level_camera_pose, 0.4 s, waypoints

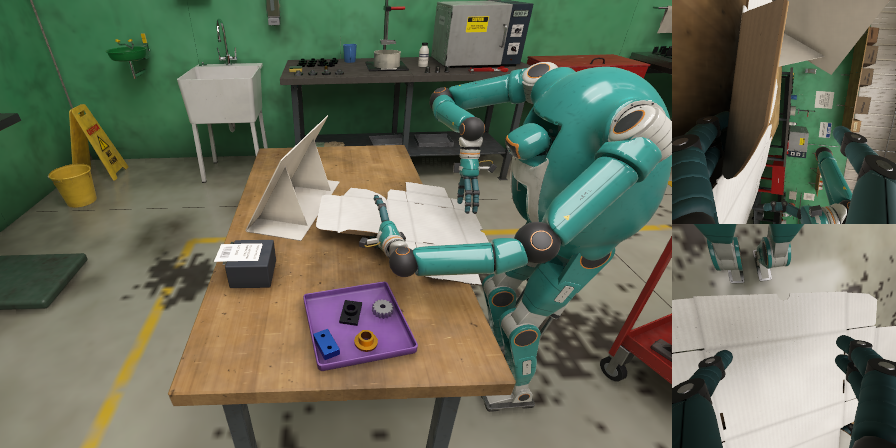R 406 629 1090, -1 96 -29, -4 -29 -96, 115, tips 0 -67 146, 12 65 147, -12 66 146. L 110 609 975, -19 8 98, -2 -100 8, 110, tips 0 64 145, 12 -63 147, -12 -64 146. Base. Camera 1495, -1 54 84, 100 2 0
R601657523499596471496471404115t500500500i500500500m500500500 L527652494481508598498400508110t500500500i500500500m500500500 B500500500

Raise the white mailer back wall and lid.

R585658523500600490496490401115 Lm500502500
